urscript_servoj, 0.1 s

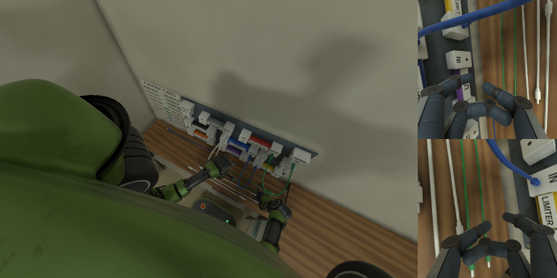R joints 10 -20 89 19 -71 -29, 390 -175 831, 66 36 -66, 72 -4 69, 0, tips 0 -2 142, 12 34 147, -12 -21 98. L joints -29 -17 110 4 -95 15, 393 56 938, 58 -20 -79, -77 17 -61, 0, tips 0 0 141, 12 -33 146, -12 21 98. Torso joints 806. Base. Camera 89 32 1795, 43 24 -87, 49 -87 0
servoj([0.1753, -0.3444, 1.5585, 0.3304, -1.2430, -0.5049]) # right
rq_move(255) # right
set_thumb([0.000, -0.002, 0.142]) # right
set_index([0.012, 0.034, 0.147]) # right
set_middle([-0.012, -0.021, 0.098]) # right
servoj([-0.5106, -0.2902, 1.9136, 0.0621, -1.6508, 0.2554]) # left
rq_move(255) # left
set_thumb([0.000, 0.000, 0.141]) # left
set_index([0.012, -0.033, 0.146]) # left
set_middle([-0.012, 0.021, 0.098]) # left
set_torso([0.806])
set_base([0.000, 0.000, 0.0000])

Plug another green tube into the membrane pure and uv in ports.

servoj([0.0847, -0.3810, 1.5655, 0.2370, -1.1775, -0.1767]) # right
set_middle([-0.012, -0.022, 0.098]) # right
servoj([-0.5582, -0.2898, 1.8257, 0.0321, -1.6083, 0.5067]) # left
set_index([0.012, -0.033, 0.147]) # left
set_middle([-0.012, 0.022, 0.098]) # left
set_base([0.000, 0.000, 0.0001])
